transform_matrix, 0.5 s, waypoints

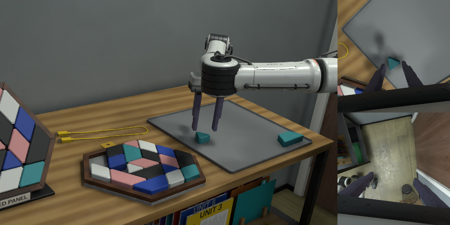R 483 -473 226, 0 0 -100, 0 -100 0, 128. L 406 405 57, 0 0 -100, -21 -98 0, 53. Base. Camera -821 1101 692, 83 -39 -39, -37 -92 11
right matrix: 1.000 -0.001 0.000 0.483 -0.001 -1.000 0.000 -0.473 0.000 0.000 -1.000 0.226; gripper: 0.128
left matrix: 0.979 -0.205 -0.002 0.406 -0.205 -0.979 0.004 0.405 -0.003 -0.003 -1.000 0.057; gripper: 0.053
base: 0.000 0.000 0.000

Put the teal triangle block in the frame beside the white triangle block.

left matrix: 0.979 -0.206 -0.002 0.407 -0.206 -0.979 0.000 0.403 -0.002 0.001 -1.000 0.054
